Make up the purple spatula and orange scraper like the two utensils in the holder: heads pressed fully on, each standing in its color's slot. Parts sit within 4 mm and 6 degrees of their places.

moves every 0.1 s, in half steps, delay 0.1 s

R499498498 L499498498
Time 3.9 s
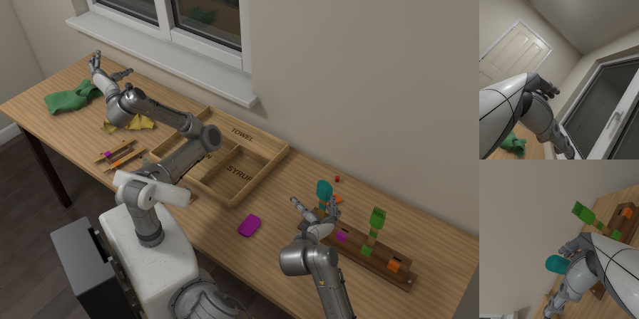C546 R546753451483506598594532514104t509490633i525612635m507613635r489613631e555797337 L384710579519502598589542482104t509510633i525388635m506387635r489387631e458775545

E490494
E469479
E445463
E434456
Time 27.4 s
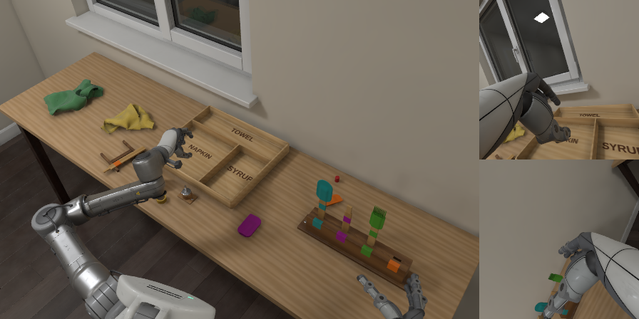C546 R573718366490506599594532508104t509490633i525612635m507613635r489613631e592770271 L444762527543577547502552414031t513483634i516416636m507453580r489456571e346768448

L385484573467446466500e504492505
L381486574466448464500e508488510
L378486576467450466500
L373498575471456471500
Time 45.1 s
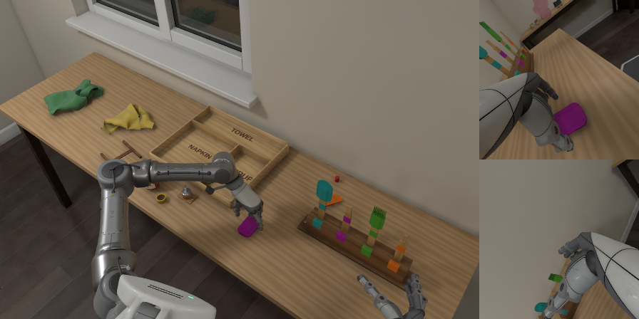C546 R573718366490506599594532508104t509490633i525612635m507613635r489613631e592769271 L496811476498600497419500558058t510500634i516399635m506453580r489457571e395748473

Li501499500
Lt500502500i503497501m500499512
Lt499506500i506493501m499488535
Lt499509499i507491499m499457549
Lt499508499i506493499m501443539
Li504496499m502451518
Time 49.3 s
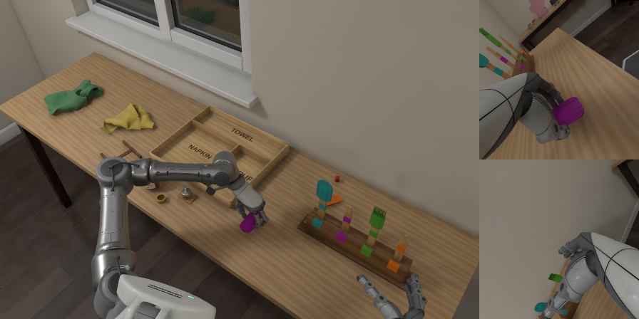C546 R573718366490506599594532508104t509490633i525612635m507613635r489613631e592770271 L499806474501600506420497560043t514478633i525419635m507419635r489456562e395744473

L549414435546514479500t500482497i500511498m500511498r500498499
L553418433545514477500t499482497i499511498
L555420432543512474500t499481496
L557422434543512472500t499481496
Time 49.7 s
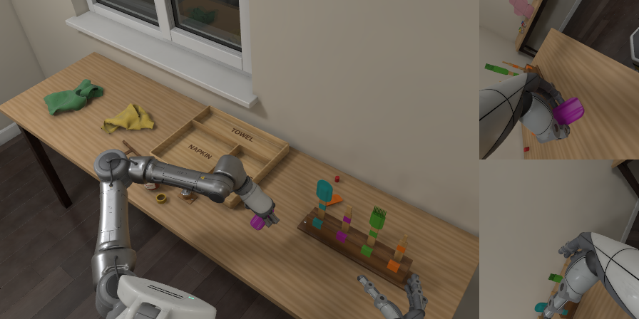C546 R573718365490506599594532508104t509490633i525612635m507613635r489613631e592769271 L509788463514592536425486565041t514478634i526421635m507421635r489454560e398735473

L562424440541510468500t499481496
L569430448540510464500t499481496
L578436459536508462500t499481496
L587444471536506462500t499481496
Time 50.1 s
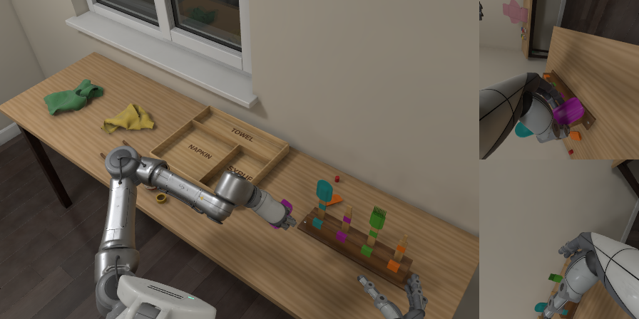C546 R573718365490506599594532508104t509490633i525612635m507613635r489613631e592769271 L523771452536573559427483566040t514478634i526421635m507421635r489453561e408734474

L596450480535506460500t499481496
L599454488535504458500t499481496
L600458492531504455500t498482496
Re499502503 L600462496529502456500t498482496e585578487
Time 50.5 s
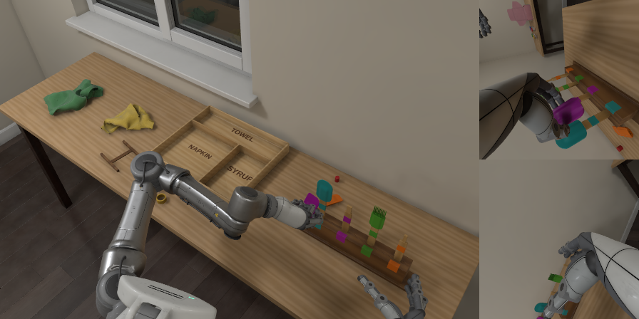C546 R573718365490506599594532507104t509490633i525612635m507613635r489613631e592769271 L544759448554544571425487565040t514477634i526421635m507421635r489453561e425743474

L596472502526502457500t498482496e577582482
L590482509524500462500t498482496
L573500520518500471500t498482496
L554514528513500479500t498482496
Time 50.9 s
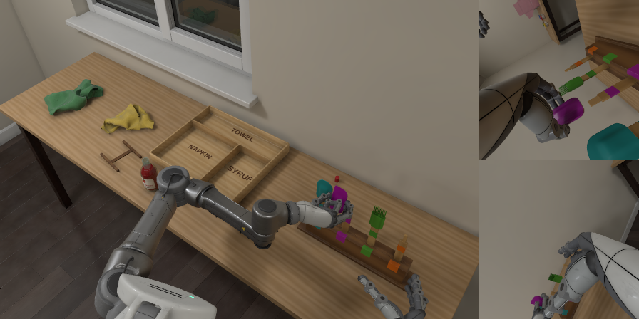C546 R573718365490506599594532508104t509490633i525612635m507613635r489613631e592769271 L564751447564514576424498564040t514477634i526421635m507421635r489453561e441758471

L534522529508500488500t498482496
L517520526504500494500t498482496
L506512515t497482496i499508499
Lt497481495
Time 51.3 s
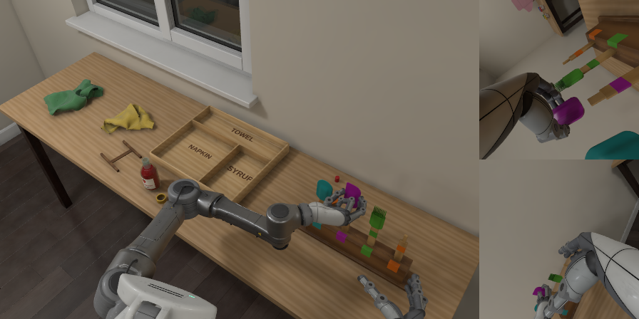C546 R573718365490506599594532508104t509490633i525612635m507613635r489613631e592769271 L573754452564503576423502564040t514478634i526421635m507421635r489453561e446768468

Lt497481495
Lt497481495i499509498
Lt497480495
Lt497479495
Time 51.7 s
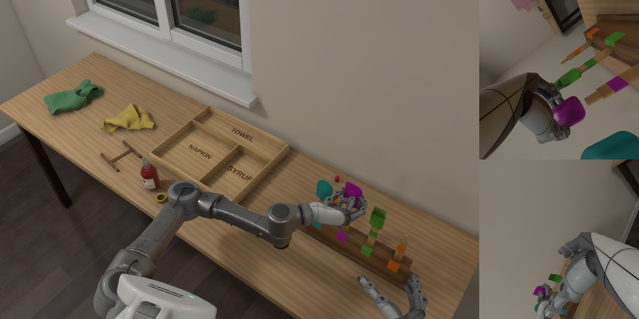C546 R573718365490506599594532508104t509490633i525612635m507613635r489613631e592769271 L573755453565503576424502565043t514480634i526420636m507420635r489453561e446769468

L496496502t498478495
L494496502t498478495
Lt498478495
Lt498478495
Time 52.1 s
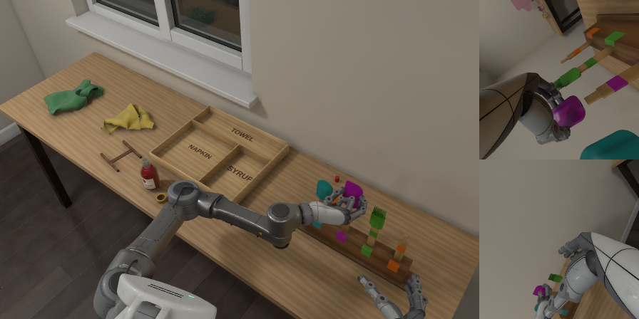C546 R573718365490506599594532508104t509490633i525612635m507613635r489613631e592769271 L573754453564503576424501564045t513481634i526419635m507419635r489453561e445769468

Lt498477495m500510497
Lt498477495
L497498499501498497500t498477495
L497500499505498496500t498477496
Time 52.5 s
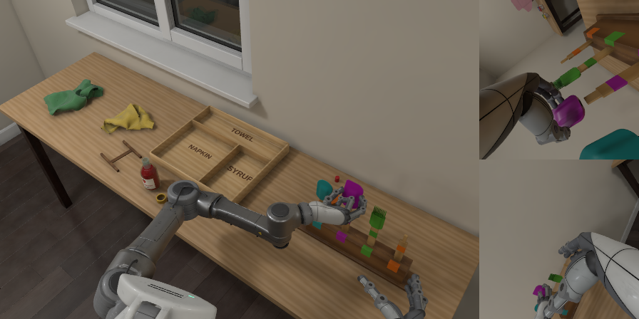C546 R573718365490506599594532508104t509490633i525612635m507613635r489613631e592769271 L573755453564503576424501564047t513482634i527418636m507419635r489453561e445769468

L497504499505496496500t498477496
L498506501505496496500t498476496
L500506500t498476495
L497506499t498475495
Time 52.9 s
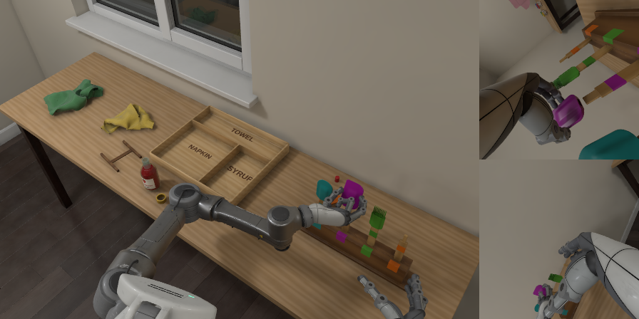C546 R573718365490506599594532508104t509490633i525612635m507613635r489613631e592769271 L573755453563499578422502563049t513483634i527417636m507419635r489453561e446772467

L497508499t498475495
L496510500t498475495
L497510499t498475495i498514498
L497510499t498475495
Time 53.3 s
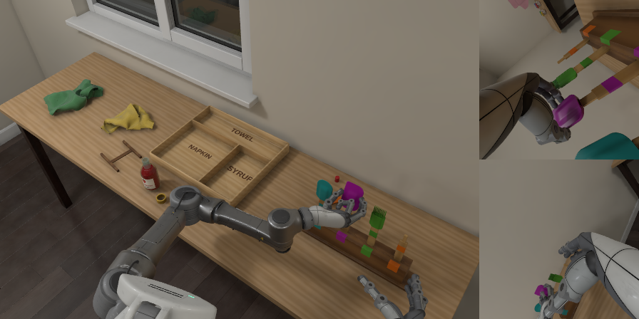C546 R573718365490506599594532508104t509490633i525612635m507613635r489613631e592769271 L573757453562498578422502563050t513484634i527416636m507419635r489453561e446774466

L497510499t498475495
L496510500t498475495
L496508502t499475495
L496508502t499475495
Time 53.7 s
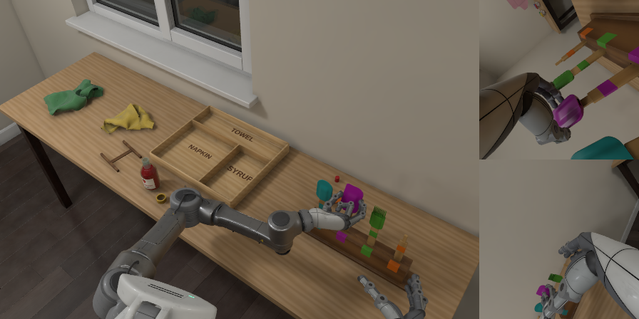C546 R573718365490506599594532508104t509490633i525612635m507613635r489613631e592769271 L573760453563498578422502563050t513484634i527416636m507419635r489453561e446776466

L497506499t499475495
L497504499t499475495
Lt499475495
Lt499475495
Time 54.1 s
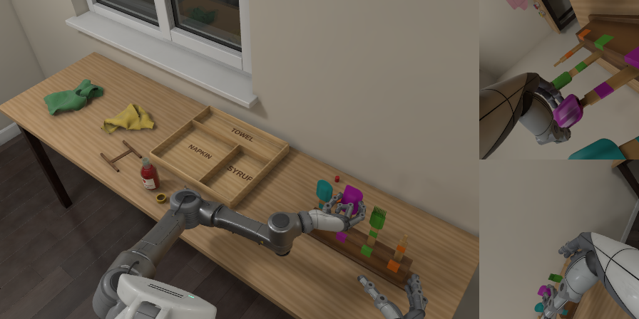C546 R573718365490506599594532508104t509490633i525612635m507613635r489613631e592769271 L573761453563498578422502563050t513484634i527416636m507419635r489453561e446777466

Lt499475495
L498490501t499475495
L498476501t499475495
L496466500t499475495
L496464500t499475495
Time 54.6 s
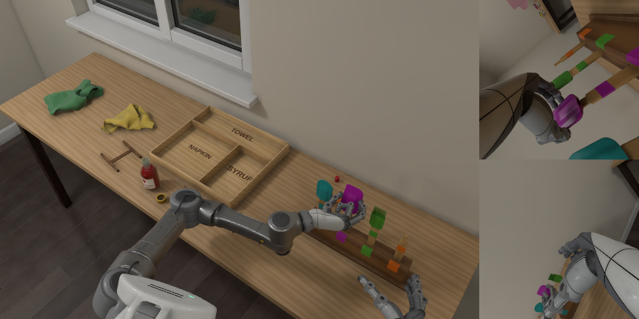C546 R573718365490506599594532508104t509490633i525612635m507613635r489613631e592769271 L573760453563498578422502563050t513484634i527416636m507419635r489453561e446776466

L497474499t499475495
L497486499t499475495
Lt499475495
Lt499475495
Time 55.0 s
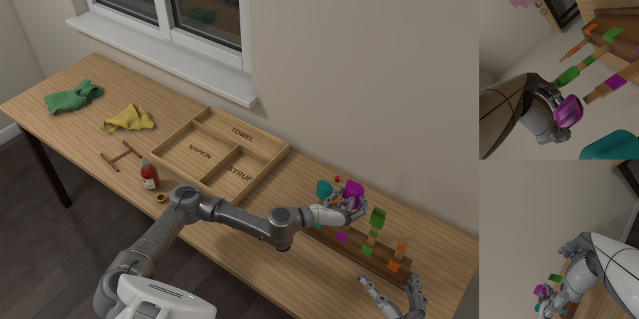C546 R573718365490506599594532508104t509490633i525612635m507613635r489613631e592769271 L573755453562498578422502562050t513484634i527416636m507419635r489453561e446772467

Lt499475495
L496498500501502497500t499475495
L496500500504502494500t500475495e498508501
L496500502509504490500t500475495
L499502503514504486500t500475495
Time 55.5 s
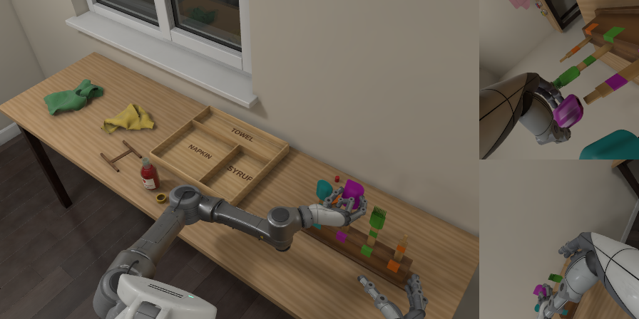C546 R573718365490506599594532508104t509490633i525612635m507613635r489613631e592769271 L573755453563496577423502563050t513484634i527416636m507419635r489453561e446773467

L499502503516506485500t500475495
L496504502517506482500t500475495
L496502502515506483500t500475495
L496502502514504486500t500475495
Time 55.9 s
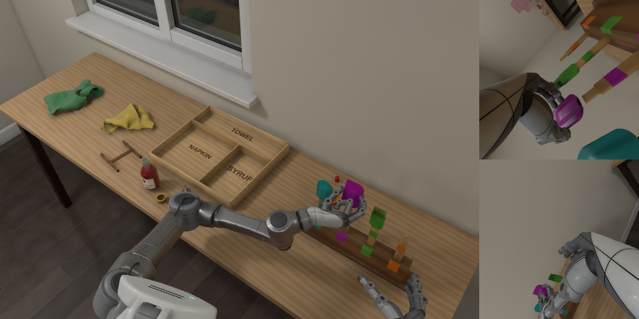C546 R573718365490506599594532508104t509490633i525612635m507613635r489613631e592769271 L573755454565482574425504566050t513484634i527416636m507419635r489453561e444782465

L497502503511504489500t500475495
L498502501508504493500t500475495
L498500501505502496500t500475495
Lt500475495
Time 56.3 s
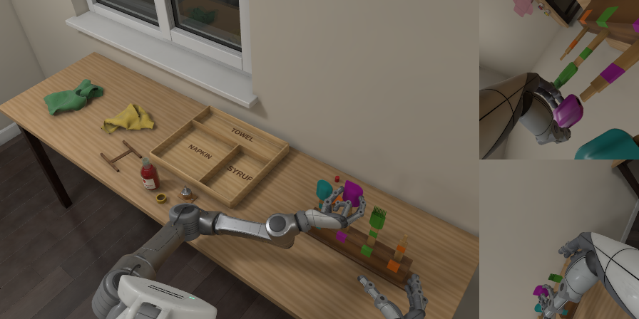C546 R573718365490506599594532508104t509490633i525612635m507613635r489613631e592769271 L574755454565472570428504569050t513484634i527416636m507419635r489453561e443790462

Lt500475495
Lt500475495
Lt500475495
Lt500475495
Lt500475495
L497496497t500475495
Lt501475495i497515497
Lt501475495
